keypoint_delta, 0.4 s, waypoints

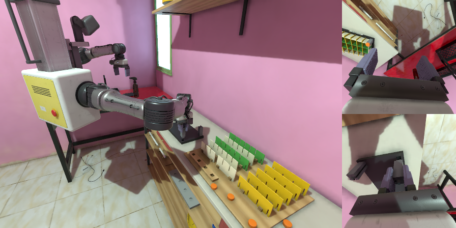R 65 461 809, 0 100 0, -90 0 -44, 21. L -364 220 1209, 0 100 0, -88 0 48, 94. Base. Camera 557, 0 41 91, 100 1 0

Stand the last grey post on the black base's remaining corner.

R500508500481500491520500510 L500500500 B500500500
